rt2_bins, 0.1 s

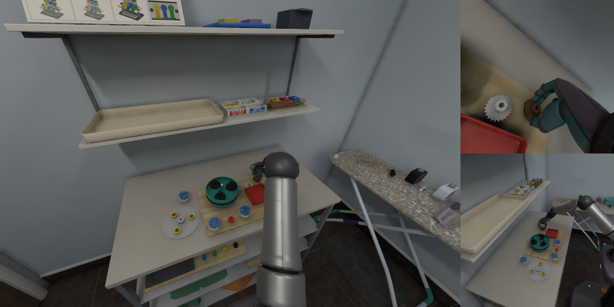R 687 -302 33, 0 0 -100, 100 -3 0, 30, tips 15 24 124, 24 69 125, 7 70 125, -10 40 63, -22 39 58. Base. Camera 26 121 741, 77 -29 -57, -35 -94 0

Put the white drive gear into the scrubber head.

0 128 128 128 128 128 128 175 128 128 128 128 128 128 128 128 128 128 128 130 128 128 128 128 128 128
